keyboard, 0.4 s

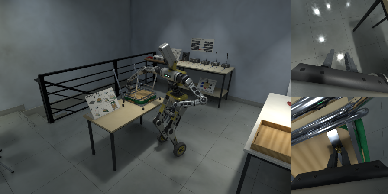R -239 1016 2471, 0 100 0, -67 0 74, 13. L 226 1000 1642, -47 85 -23, -44 0 90, 34. Base. Camera 1720, 0 40 92, 100 0 0

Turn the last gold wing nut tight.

R> q2 z21
